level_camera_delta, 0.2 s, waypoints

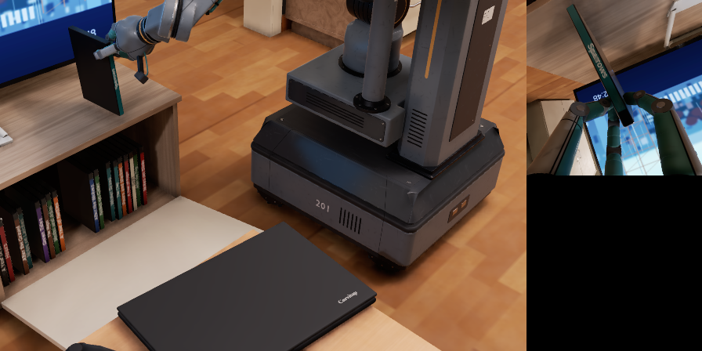R -319 783 1533, -67 55 50, -69 -70 -17, 7, tips 0 -6 146, 18 12 146, -6 2 145. Camera 1327, 2 59 81, 100 -3 0

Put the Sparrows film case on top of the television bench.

R500505499498500503511t500522485i472482481m526486478
